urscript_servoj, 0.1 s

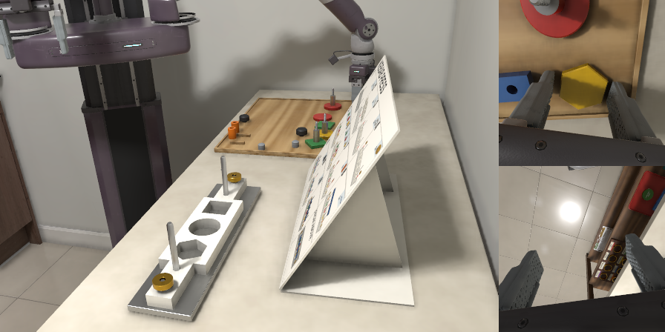R joints -16 -4 23 119 0 42 16, 331 -109 311, 0 0 -100, 0 100 0, 94. L joints 88 81 6 46 0 46 -41, 77 726 23, 0 0 -100, -73 68 0, 61. Torso joints 843. Base. Camera 1341 115 465, -89 17 -42, 22 97 -6
servoj([-0.2779, -0.0652, 0.4078, 2.0682, 0.0003, 0.7312, 0.2776]) # right
rq_move(0) # right
servoj([1.5417, 1.4207, 0.1118, 0.8058, 0.0045, 0.8030, -0.7228]) # left
rq_move(90) # left
set_torso([0.843])
set_base([0.000, 0.000, 0.0000])

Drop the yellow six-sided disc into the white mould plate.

servoj([1.5420, 1.4185, 0.1121, 0.8073, 0.0043, 0.8045, -0.7229]) # left
rq_move(199) # left
